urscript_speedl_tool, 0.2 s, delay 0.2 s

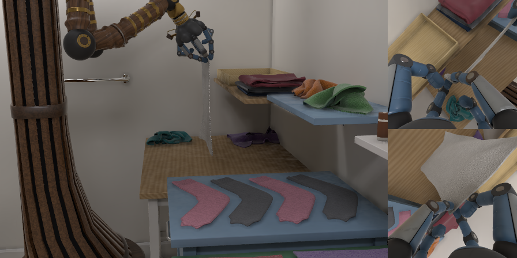R 51 79 1838, 52 82 25, 83 -55 5, 1, tips 0 -7 177, 34 0 132, -1 14 180, -34 0 133. L 39 64 2068, 55 81 -21, -4 -22 -97, 1, tips 0 8 177, 34 0 132, -1 -13 180, -34 0 132. Camera 1282, 0 20 98, 100 1 0

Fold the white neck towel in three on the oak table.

speedl(in_tool([0.002, 0.002, -0.001, 0.00, 0.00, 0.00]), a=5) # right
rq_move(254) # right
set_thumb([0.000, 0.000, 0.000]) # right
set_index([0.000, 0.000, 0.000]) # right
set_middle([0.000, 0.000, 0.000]) # right
set_ring([0.000, 0.000, 0.000]) # right
speedl(in_tool([0.001, -0.002, -0.001, 0.00, 0.00, 0.00]), a=5) # left
rq_move(255) # left
set_thumb([0.000, 0.000, 0.000]) # left
set_index([0.000, 0.000, 0.000]) # left
set_middle([0.000, 0.000, 0.000]) # left
set_ring([0.000, 0.000, 0.000]) # left
